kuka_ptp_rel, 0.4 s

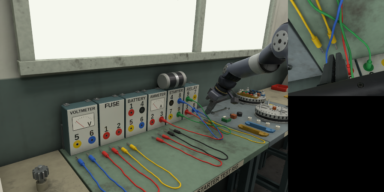R joints 21 42 67 19 52 -47, 646 -168 73, 41 11 -91, -28 96 -1, 3. Torso joints 388. Base. Camera -78 557 423, 85 -44 -28, -45 -89 3

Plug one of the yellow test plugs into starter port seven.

PTP_REL {A1 -1.23, A2 4.93, A3 -2.24, A4 -0.10, A5 -2.40, A6 -0.19}
GRIP(6.5)
